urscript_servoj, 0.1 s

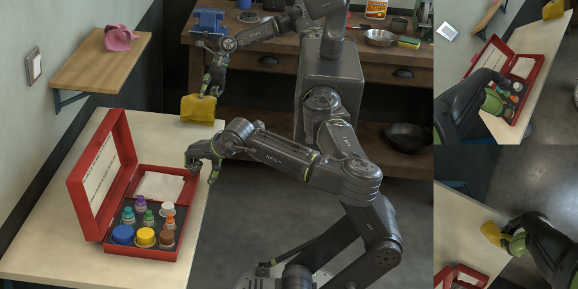R joints 87 86 -105 106 -70 50 -67, 425 -328 928, 31 87 -38, 2 -41 -91, 2, tips 16 42 122, 23 58 125, 6 58 124, -10 43 56, -22 42 51. L joints 81 105 -73 129 108 -54 -17, 338 337 1055, 8 -5 -100, -78 62 -9, 39, tips 15 -20 125, 23 -74 125, 6 -74 125, -10 -40 66, -22 -40 59. Torso joints 438. Base. Camera 210 1626 1965, 6 -84 -53, -99 -10 5
servoj([1.5115, 1.4977, -1.8399, 1.8551, -1.2283, 0.8643, -1.1734]) # right
rq_move(251) # right
set_thumb([0.016, 0.042, 0.122]) # right
set_index([0.023, 0.058, 0.125]) # right
set_middle([0.006, 0.058, 0.124]) # right
set_ring([-0.010, 0.043, 0.056]) # right
set_little([-0.022, 0.042, 0.051]) # right
servoj([1.4186, 1.8300, -1.2798, 2.2596, 1.8811, -0.9368, -0.2884]) # left
rq_move(150) # left
set_thumb([0.015, -0.020, 0.125]) # left
set_index([0.023, -0.074, 0.125]) # left
set_middle([0.006, -0.074, 0.125]) # left
set_ring([-0.010, -0.040, 0.066]) # left
set_little([-0.022, -0.040, 0.059]) # left
set_torso([0.438])
set_base([0.000, 0.000, 0.0000])

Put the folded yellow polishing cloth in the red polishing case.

servoj([1.5396, 1.4858, -1.8124, 1.9240, -1.3106, 0.8994, -1.0512]) # right
rq_move(255) # right
set_thumb([0.016, 0.052, 0.118]) # right
set_index([0.022, 0.053, 0.123]) # right
set_middle([0.006, 0.052, 0.122]) # right
set_ring([-0.010, 0.044, 0.055]) # right
set_little([-0.021, 0.042, 0.051]) # right
set_index([0.023, -0.073, 0.125]) # left
set_little([-0.021, -0.040, 0.058]) # left
set_base([0.000, 0.000, 0.0002])
